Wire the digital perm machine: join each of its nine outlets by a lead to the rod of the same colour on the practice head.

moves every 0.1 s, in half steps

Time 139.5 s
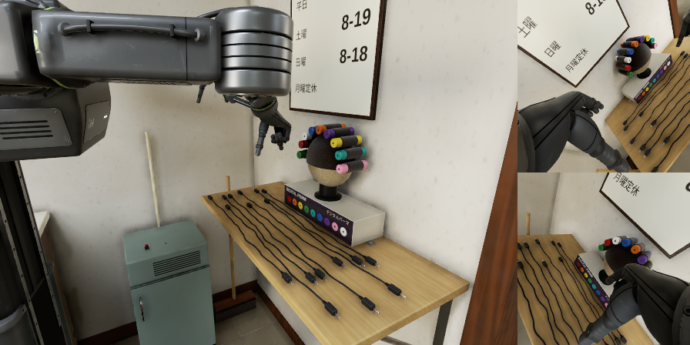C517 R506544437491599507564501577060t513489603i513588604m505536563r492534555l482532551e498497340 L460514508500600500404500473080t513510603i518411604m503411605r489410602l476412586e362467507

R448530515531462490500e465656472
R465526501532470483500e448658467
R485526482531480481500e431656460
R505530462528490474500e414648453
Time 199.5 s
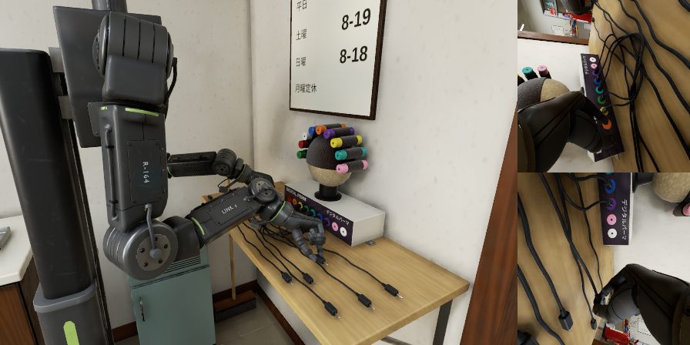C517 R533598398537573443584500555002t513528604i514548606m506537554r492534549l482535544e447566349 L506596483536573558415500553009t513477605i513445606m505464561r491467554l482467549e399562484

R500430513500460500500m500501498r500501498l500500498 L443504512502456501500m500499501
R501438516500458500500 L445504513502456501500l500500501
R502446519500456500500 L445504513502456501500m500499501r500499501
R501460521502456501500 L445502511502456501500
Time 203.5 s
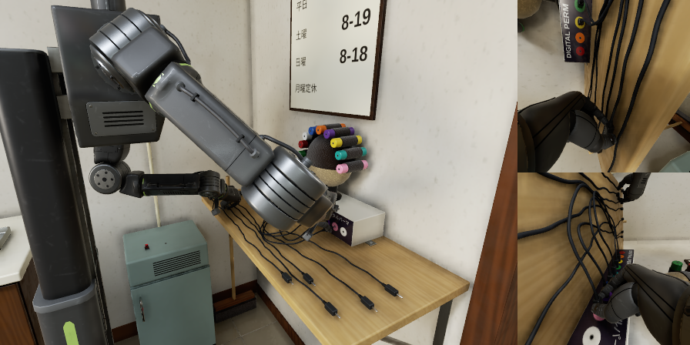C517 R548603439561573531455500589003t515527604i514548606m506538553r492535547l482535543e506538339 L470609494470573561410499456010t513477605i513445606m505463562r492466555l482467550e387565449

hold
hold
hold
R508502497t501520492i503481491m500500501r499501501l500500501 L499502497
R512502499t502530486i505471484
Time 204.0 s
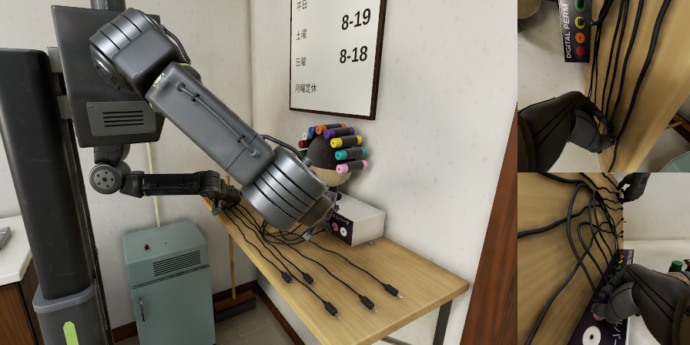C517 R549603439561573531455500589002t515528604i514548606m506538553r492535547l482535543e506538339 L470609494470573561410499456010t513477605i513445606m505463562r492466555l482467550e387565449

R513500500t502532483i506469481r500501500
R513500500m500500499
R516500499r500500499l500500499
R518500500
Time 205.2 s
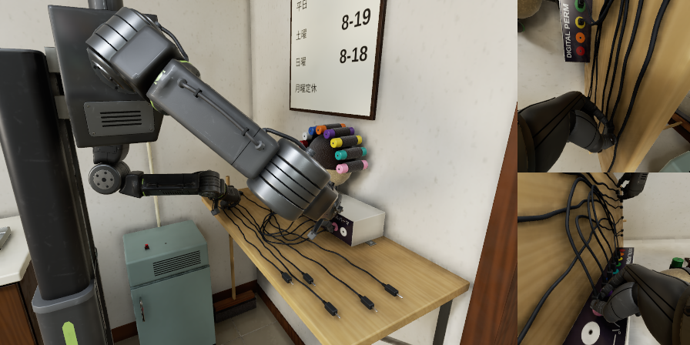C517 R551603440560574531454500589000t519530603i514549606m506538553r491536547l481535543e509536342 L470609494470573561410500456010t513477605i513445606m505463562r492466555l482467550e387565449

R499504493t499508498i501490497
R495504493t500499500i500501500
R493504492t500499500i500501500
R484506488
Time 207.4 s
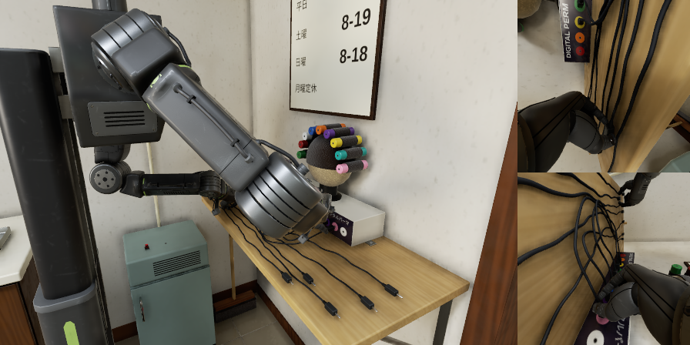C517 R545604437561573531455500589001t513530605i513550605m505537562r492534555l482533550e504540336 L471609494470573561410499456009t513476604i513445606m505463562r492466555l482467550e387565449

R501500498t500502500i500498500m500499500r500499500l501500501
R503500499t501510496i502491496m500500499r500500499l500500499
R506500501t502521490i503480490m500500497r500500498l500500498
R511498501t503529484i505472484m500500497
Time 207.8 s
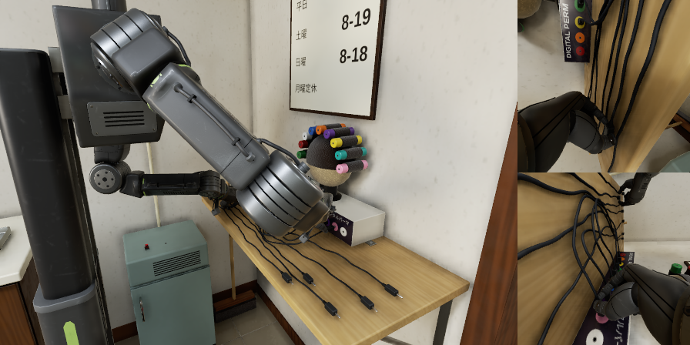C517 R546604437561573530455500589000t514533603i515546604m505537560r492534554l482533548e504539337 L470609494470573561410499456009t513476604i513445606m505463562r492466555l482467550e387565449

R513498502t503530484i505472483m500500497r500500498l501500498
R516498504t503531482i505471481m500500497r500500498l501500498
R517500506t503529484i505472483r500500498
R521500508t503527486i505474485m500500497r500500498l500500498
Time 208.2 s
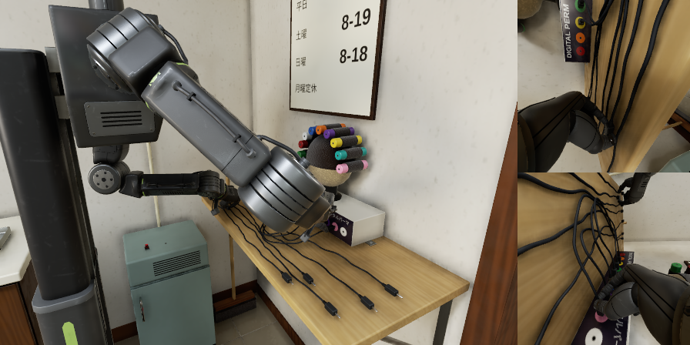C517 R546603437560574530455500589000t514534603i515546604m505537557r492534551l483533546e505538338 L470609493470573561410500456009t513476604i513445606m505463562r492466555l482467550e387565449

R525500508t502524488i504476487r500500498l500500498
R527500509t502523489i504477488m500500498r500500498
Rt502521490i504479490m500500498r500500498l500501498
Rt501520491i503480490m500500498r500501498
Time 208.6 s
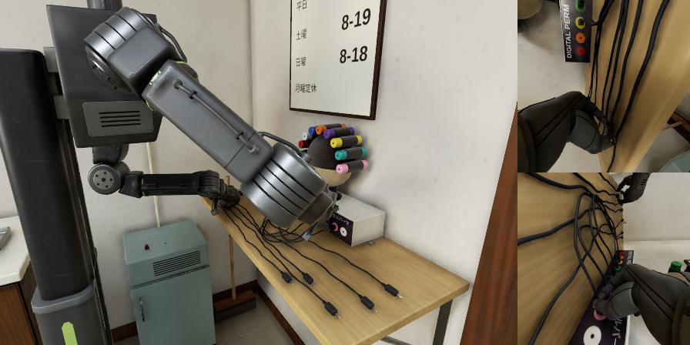C517 R548603438560574530455500589000t516533603i514546605m505537555r492533549l482534544e507537339 L470609493470573561410500456009t513476604i513445606m505463562r492466555l482467550e387565449

Ri503481491m500501498
Rt499519492i503482491l500501499
Rt499518492r500501499
Ri502482492 Lt500499501i500504500
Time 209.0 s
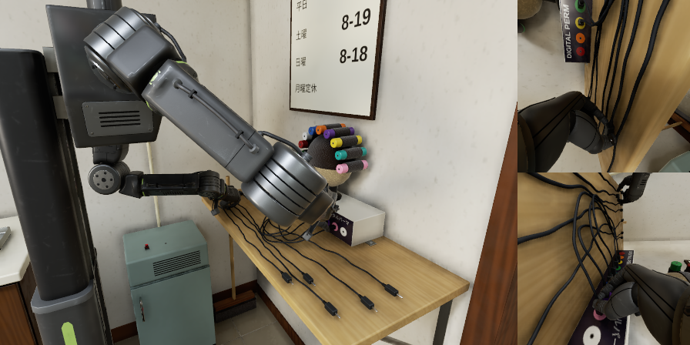C517 R548603438560574531455500589000t516533604i515546604m505538553r492535548l482535543e507537339 L470609493470573561410500456009t513476604i513445606m505463562r492466555l482467550e387565449

R509504500t498512495i501489495m500500502r500500501l500500501 L503506499t500497501i500507500
R502502496t497500499i499500499m500500505r500499503l500499503 Lt500496501
R498502495t497491501i498508501m500499508r500499507l501498506 L502506496t500494500i501507500
R494498495t497490501i498510501m500499507l500499504 Lt500498499i501507499
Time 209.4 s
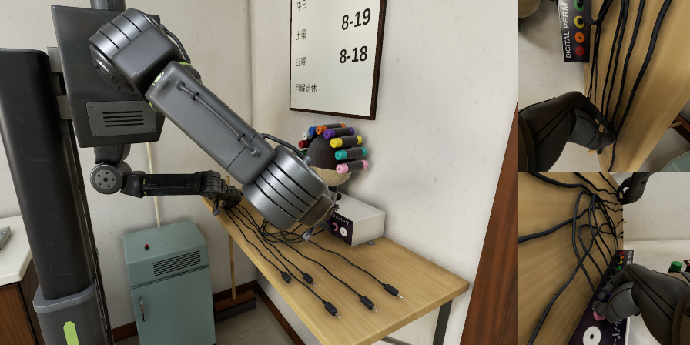C517 R548603438561573531455500589001t515529604i514548604m506537559r492534552l482533547e506538339 L471610494469573561410499456004t511475605i513452607m505463562r492466555l482467550e388565449

R479482489500506500500t497490501i498511502 L497504496t501492498i501507498
R461466480500514500500l500500501 Lt502486497i502512496m500500498r500500498l500500498
R453460470500526500500t499499500i499501500m500500501r500500501l500500501 Lt503482496i503514495m500500497l501500498
R458464459501538498500t500501500i500499500l500499502 Lt503483495r500500497
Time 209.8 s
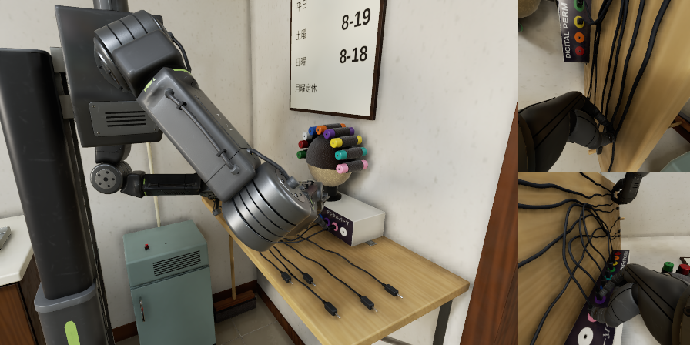C517 R542597435563574524463500593012t512522604i512556605m506537562r492534555l482533549e499542333 L471609494470573561410499456002t511472605i515452607m505463560r492466554l482467549e387565449

R469478455501544498500l500500501 Lm500500497l501499498
R478492454501546498500 L499502497t503485495i501516494m500500497r500500498l501500498
R483502454500546500500t500501500 L500486496500504500500r500500498
R483504454500546500500 L500464496500508500500m500500497r500500498l500500498
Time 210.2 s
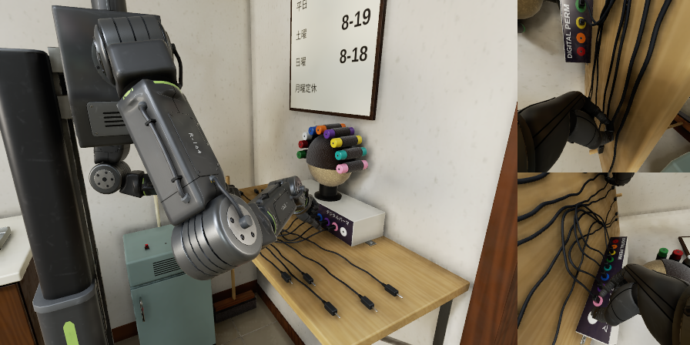C517 R538595427567574507490500599010t512523604i513556605m506537562r492534555l482533549e483552329 L471608494470573561410500457001t510471605i517452607m505463557r492466551l483467546e387565449

R481504453501546498500 L504438493500516500500
R481502453501548498500 L506424492500524500500m500500498r500500498l500500498
R481504453500548500500 L514422489502534501500m500500498r500500498l500500498e493500559
R482504455500546500500 L521430488502540501500
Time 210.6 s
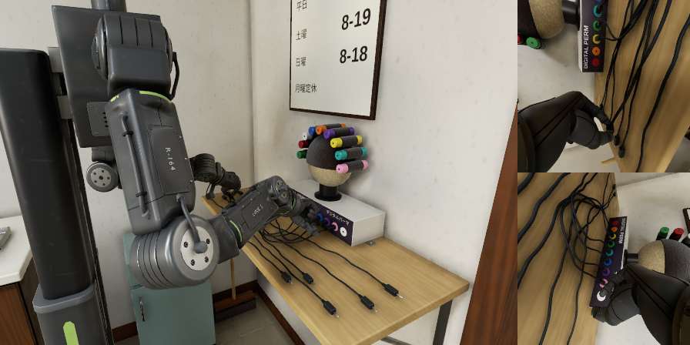C517 R535595419567573488518500598010t512524604i513556605m506537562r492534555l482533549e468558331 L473595493481573565404500472001t510471605i517452607m506463554r492466549l482467544e383564452

R482506455500546500500 L528438489502542501500
R482506455498546499500 L530446488500544500500m500499499r500499499l500499499
R482504455498546499500 L532460485500544500500
R482504455500546500500 L534474481501544498500
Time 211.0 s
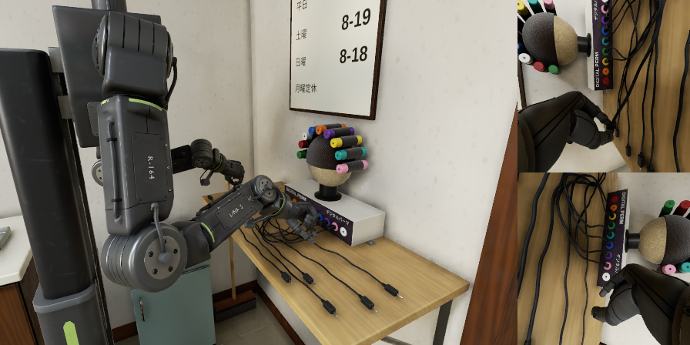C517 R533595411561573470544500590010t512524604i513556605m506537562r492534555l482533549e455562335 L479585492498573568400499498001t510471605i517452607m505462553r492466548l482466543e382564462

R480504454500546500500 L538490481500544500500
R480506454500544500500e474518561 L543500481500544500500r500499499l500499500
R482504455498544499500e492514552 L546508480500546500500
R484504456500544500500e496514554 L546510478500546500500
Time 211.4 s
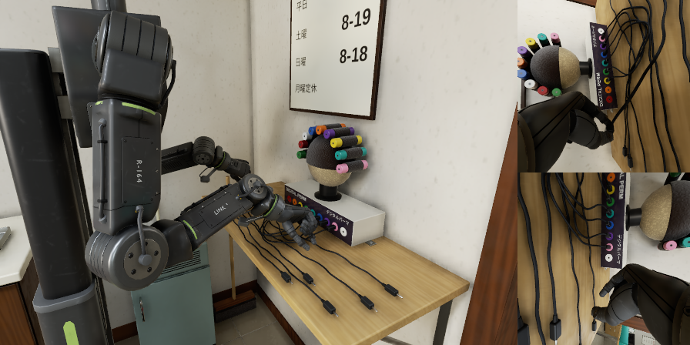C517 R529595403551573455567500575010t512524604i513556605m506537562r492534555l482533549e447564340 L487585489517573566403500525001t510471605i517452607m505462553r492465547l482465543e384563473

R486504455500546500500e489514562 L546510478500544500500
R485506454500546500500 L544512479500544500500
R485510459500544500500 L544512479500544500500
R487518462498540499500e485512580 L545516482500544500500
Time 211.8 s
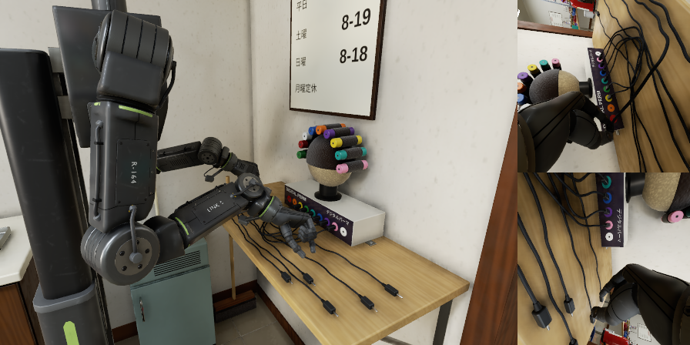C517 R526596395537573443584500554010t512524604i513556605m506537562r492534555l482533549e442565345 L496586486534573560413499550001t510471605i517452607m505462553r492465547l482465543e388560484

R493530474500534500500e493512581 L546520483498544499500
R495540487500526500500 L546528483498546499500
R498532495 L546534485497546501500
R500518496500506500500 L546540485499546502500
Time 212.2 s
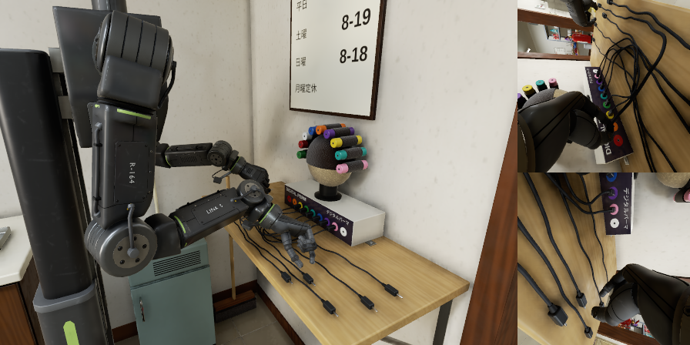C517 R526601393528573438591500541010t512524604i513556605m506537562r492534555l482533549e438566352 L505591483549573548430500572001t510471605i517452607m505462553r492465547l482465543e395556495

L546544487500544500500
L550546489500544500500
L552548494497538501500t505486496r499499500
L550546503497530501500
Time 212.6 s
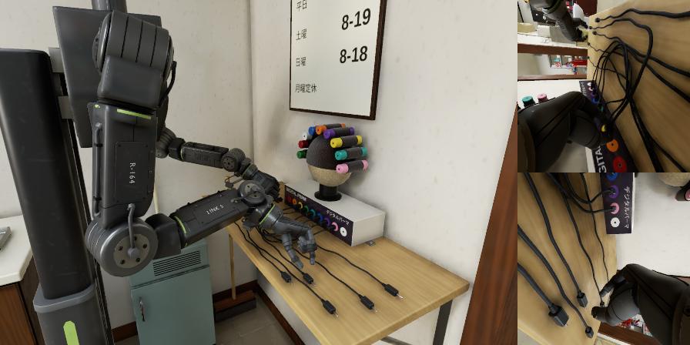C517 R526601393528573438591500541010t512524604i513556605m506537562r492534555l482533549e438566352 L515599482559573534450500587001t510471605i517452607m505462553r492464547l482465543e407549505

L541538507497520501500
L530528506
L514514498500506500500
hold
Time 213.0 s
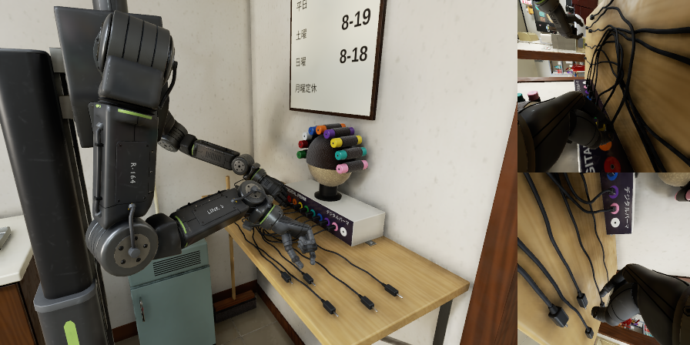C517 R526601393528573438591500541010t512524604i513556605m506537562r492534555l482533549e438566352 L521604485561574529455501589001t510471605i517452607m505462553r491464547l482465543e417544509

hold
hold
hold
L495498482
hold
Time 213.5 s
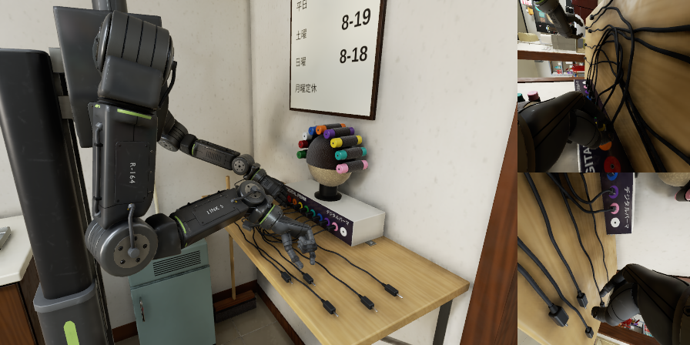C517 R526601393528573438591500541010t512524604i513556605m506537562r492534555l482533549e438566352 L521604485561574529456501590001t510471605i517452607m505462553r491464547l482465543e417544509

R500504496
R500506496
hold
hold
hold
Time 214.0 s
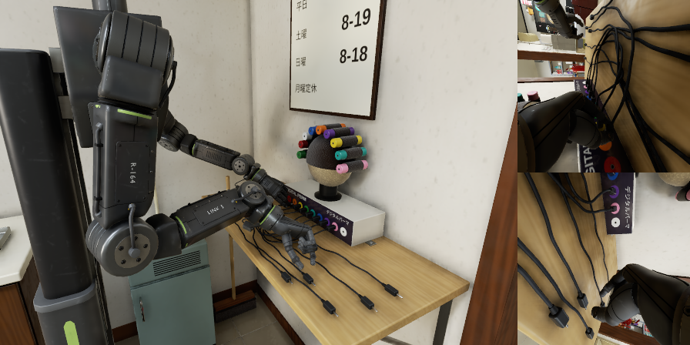C517 R526602393528573438591500541010t512524604i513556605m506537562r492534555l482533549e438566352 L521604485561574529456501590001t510471605i517452607m505462553r491464547l482465543e417544509

R498514495500498500500 L493494488t506486496
R497524492 L493490492
R497532492500496500500
R496532494 L496494489504504500500
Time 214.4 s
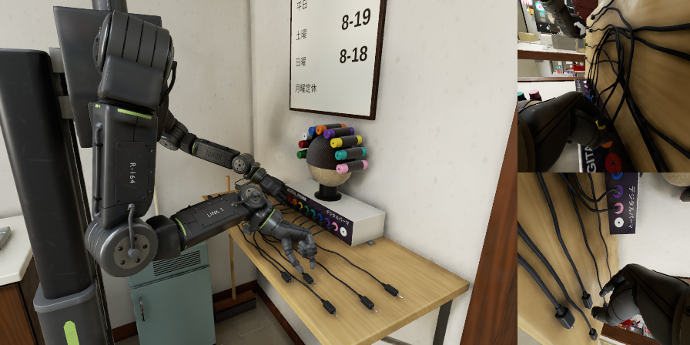C517 R526605393529573438591500542010t512524604i513556605m506537562r492534555l482533549e438566351 L521603486561574529455501590001t511471605i517452607m505462553r491464547l482465543e417543510

R498532495 L502496487
R498526495 L504496488
R500518496 L504496488
L504496487
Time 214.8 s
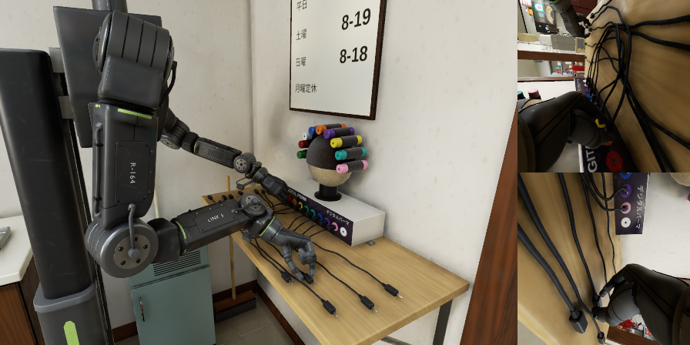C517 R526609393530573438590500543010t512524604i513556605m506537562r492534555l482533549e439566351 L523603487561574529456501590002t511471605i517452607m505462553r491464547l482465543e419542510

L505498485
L504498482505504498500
L503498481
hold
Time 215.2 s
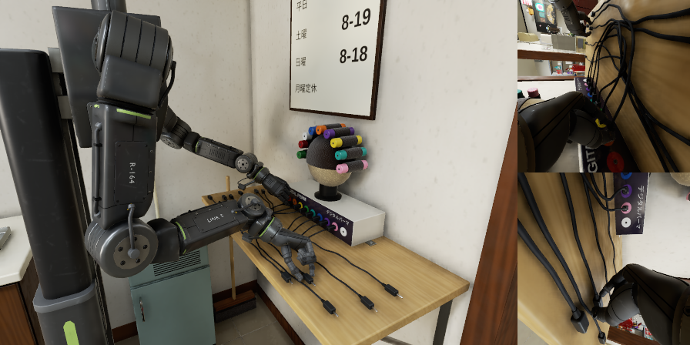C517 R526609393530573438590500543010t512524604i513556605m506537562r492534555l482533549e439566351 L524603487561574529456501590002t513472605i517452607m505462553r491464547l482465543e421542510

Lt501485495i499516494
hold
hold
hold
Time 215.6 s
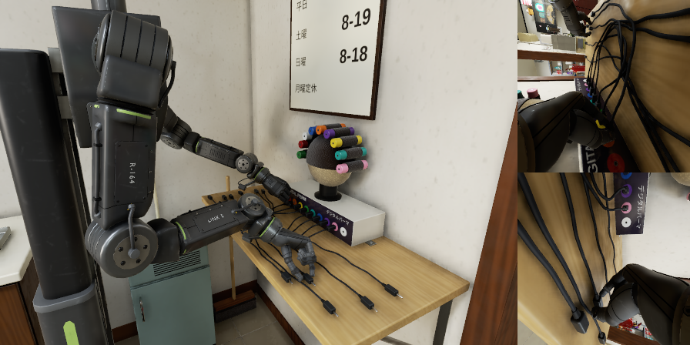C517 R526609393529573438590500543010t512524604i513556605m506537562r492534555l482533549e439566351 L524603486561574529456501590002t513472605i514452607m505462553r491464547l482465543e421542510

L501498489
L504498491t502477491i504524489m500500501
L505496494t503467484i506534481
L507494495t504465481i507536478
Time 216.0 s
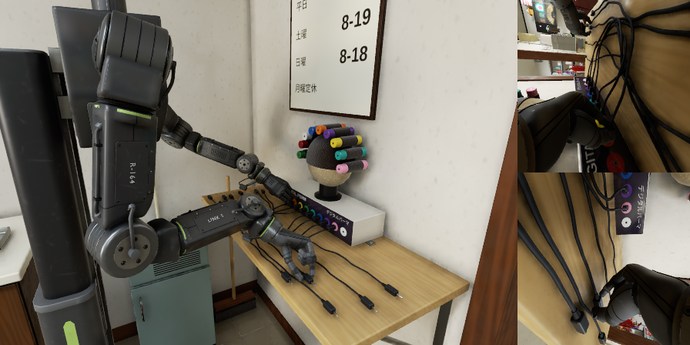C517 R526609393529573438590500543010t512524604i513556605m506537562r492534555l482533549e439566351 L525603487561574529456501590001t512471605i514452607m505462553r491464547l482465543e422541510

L509494495508504497500
L511496496m500500499
L512496499511504496500t503466481
L513496500
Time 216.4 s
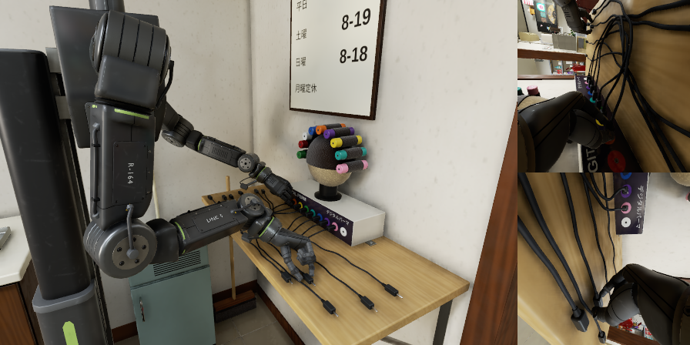C517 R526609393530573438590500543010t512524604i513556605m506537562r492534555l482533549e439566351 L526603488561574528456501590001t512470605i514452607m506462553r491464547l482465543e424540510

Lt505466482
hold
hold
hold
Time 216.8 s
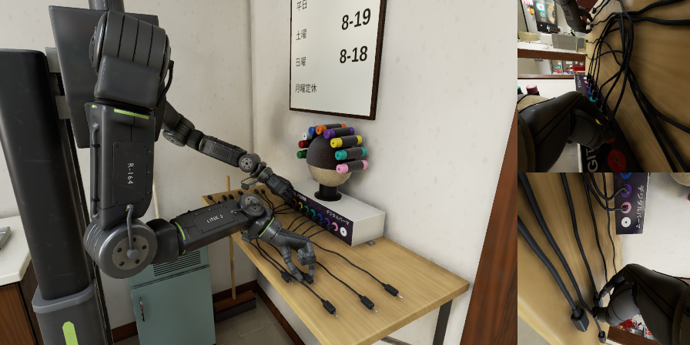C517 R526609392530573438590500543010t512524604i513556605m506537562r492534555l482533549e439566351 L527603488560575528456501590001t513470605i514452607m506462553r491464547l482465543e425540510

R501506498t500503500i500497500 L500496491t503474488i505529485
R501508498t500505500i500495500 L495498487509504495500t501491497i501511497
Ri500494500 L493498483t500501500i500499500
Rt501505500i501494500 L490496479505502498500i500499500
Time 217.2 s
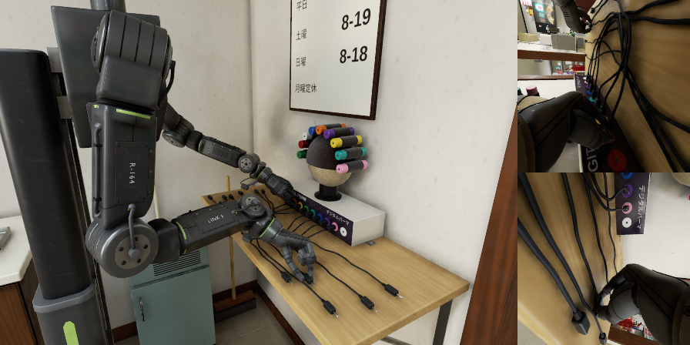C517 R526610393529573438590500543005t511526605i513551606m506537562r492534555l482533549e439566352 L526603488561574529456501590003t513471605i514450607m506462553r491464547l482465543e424541510

Rt501506500i501494500 L477482471502494501500t500502500i500499499
Rt502502500 L462468468502486501500t500502500i500498500
Rt502509498i501493498m500500499 L443460476502476501500t500505500i499493499m500500501r500501501l500500501
Rt503515496i502488496m500500497r500500498l501500498 L430464492500466500500t500506500i499490498m500501505r500500503l500500502
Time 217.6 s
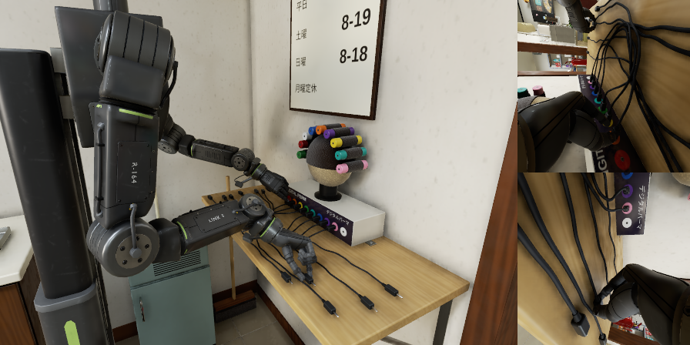C517 R526610393529573438590500543003t511527605i513548606m506537562r492534555l482533549e439566351 L520598486557574536447500585008t513475605i514448607m506462553r491464548l481465544e415546507

Rt503516495i502486495 L426478510501460498500t500503500i499494498m500502506r500502505l500501503
R498500495m500500497r500500497 L424490523501456498500i499498499m500501504r500501503l501502505
R500482496500496500500m500500497l500500498 L424500527502456501500t500499500m500500505r501502503
R500462496500492500500r500500498 L425502530502456501500i500502500r501501503l500501502
